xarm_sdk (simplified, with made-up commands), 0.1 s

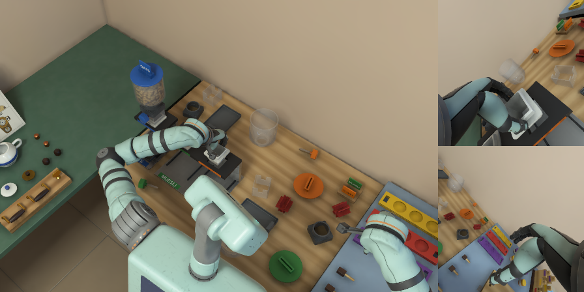R 361 -292 468, -1 0 -100, 100 0 -1, 74, tips 13 -4 104, 18 83 105, 3 82 105. L 512 272 199, 0 1 -100, -100 7 0, 49, tips 12 -7 104, 18 -67 106, 3 -70 105. Base. Camera -242 -281 1478, 48 35 -80, 58 -81 -1
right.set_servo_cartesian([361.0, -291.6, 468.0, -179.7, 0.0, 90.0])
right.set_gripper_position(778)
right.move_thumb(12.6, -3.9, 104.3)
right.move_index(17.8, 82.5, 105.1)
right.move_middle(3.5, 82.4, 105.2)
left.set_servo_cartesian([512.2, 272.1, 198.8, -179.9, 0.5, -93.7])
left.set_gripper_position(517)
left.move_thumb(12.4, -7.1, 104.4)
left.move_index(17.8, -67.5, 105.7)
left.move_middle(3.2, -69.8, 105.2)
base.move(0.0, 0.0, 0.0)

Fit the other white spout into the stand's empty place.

right.set_servo_cartesian([360.7, -291.3, 468.2, -179.7, -0.1, 90.0])
right.set_gripper_position(779)
right.move_thumb(12.8, -4.1, 104.2)
right.move_index(17.7, 82.6, 105.1)
right.move_middle(3.4, 81.8, 105.3)
left.set_servo_cartesian([511.5, 273.6, 188.3, -179.9, 0.4, -93.7])
left.set_gripper_position(360)
left.move_thumb(13.3, -21.6, 103.4)
left.move_index(17.7, -58.1, 104.7)
left.move_middle(3.2, -64.5, 104.3)
base.move(0.1, -0.1, 0.0)
